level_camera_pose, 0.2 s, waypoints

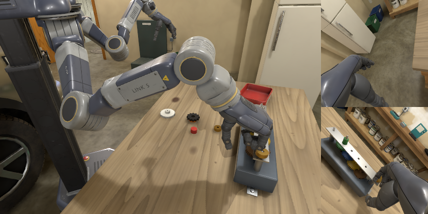R 174 316 322, 2 100 -1, 99 -2 -13, 26, tips 15 17 124, 16 73 125, 7 43 74, -10 40 66, -21 39 59. L 12 242 1109, 0 100 0, -95 0 -32, 96, tips 15 12 123, 21 -106 124, 4 -106 125, -13 -107 122, -28 -104 102. Base. Camera 429, -3 53 85, 100 5 0
R543579330502600499599498487026t500500500i500500500m500500500r500500500l500500500 L503561527500600500405500468096t500500500i500500500m500500500r500500500l500500500 B500500500

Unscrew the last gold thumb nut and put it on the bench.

R543579325502600499599498484027i499502500m499500500l500500498
